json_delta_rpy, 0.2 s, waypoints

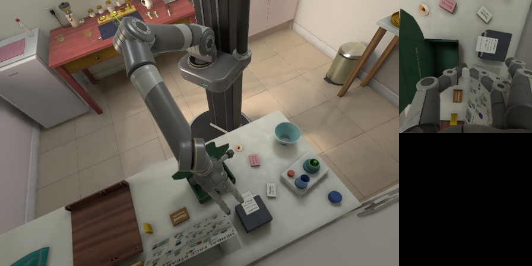R 513 405 209, -16 14 -98, 42 91 6, 13, tips 0 -19 176, 30 94 176, 0 17 178, -30 101 174. Base. Camera 686 582 951, -35 -42 -84, -60 79 -15

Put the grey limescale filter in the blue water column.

{"arm": {"position": {"x": -36.2, "y": 39.9, "z": 0.7}, "rotation": {"roll": 0.2, "pitch": 0.1, "yaw": -10.2}, "grip": 0.00, "thumb": {"thumb_x": 0.0, "thumb_y": 12.6, "thumb_z": -4.8}, "index": {"index_x": 0.0, "index_y": -0.1, "index_z": 0.0}, "middle": {"middle_x": 0.0, "middle_y": -19.7, "middle_z": -7.8}, "ring": {"ring_x": 0.0, "ring_y": 6.3, "ring_z": -4.8}}}
